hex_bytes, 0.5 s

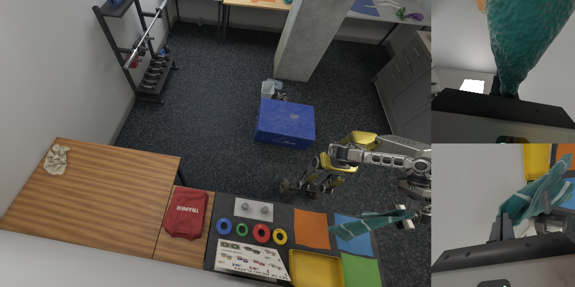R 850 818 131, -4 64 -77, 11 77 63, 3. L 857 979 131, -100 3 0, 0 0 -100, 6. Base. Camera 2361, 2 87 49, 100 -2 0

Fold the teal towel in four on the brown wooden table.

800800800800800800FE07FE8057FA800800800F4D0EB800800
